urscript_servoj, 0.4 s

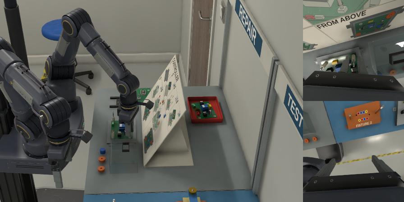R joints 30 -8 -13 96 -17 78 -41, 251 -497 1065, 0 0 -100, 0 -100 0, 110. L joints -60 50 -30 95 9 51 17, 401 -63 894, 0 -1 -100, -23 -97 1, 22. Torso joints 481. Base. Camera 596 -1493 2002, -6 83 -55, 100 7 0
servoj([0.5217, -0.1373, -0.2235, 1.6797, -0.2909, 1.3587, -0.7193]) # right
rq_move(0) # right
servoj([-1.0451, 0.8762, -0.5253, 1.6661, 0.1585, 0.8941, 0.3003]) # left
rq_move(204) # left
set_torso([0.481])
set_base([0.000, 0.000, 0.0000])

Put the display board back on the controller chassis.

servoj([-1.0855, 0.7416, -0.5797, 1.6593, 0.1135, 1.0326, 0.3134]) # left
rq_move(134) # left
set_base([0.000, 0.000, -0.0004])
